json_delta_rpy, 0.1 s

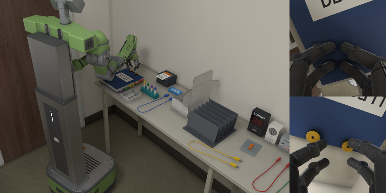R 636 -32 76, 11 1 -99, -11 99 0, 32, tips 19 -24 147, 18 24 147, -18 24 146, -18 -23 146. L 438 52 49, 12 -7 -99, -52 -85 0, 8, tips 18 12 147, 18 -12 147, -18 -12 146, -18 12 147. Base. Camera -1047 -1337 1198, 68 48 -55, 59 -81 2

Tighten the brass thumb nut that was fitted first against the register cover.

{"right": {"position": {"x": 1.1, "y": 6.5, "z": 0.1}, "rotation": {"roll": 0.0, "pitch": 0.0, "yaw": 10.0}, "grip": 0.25}, "left": {"grip": 0.07}}
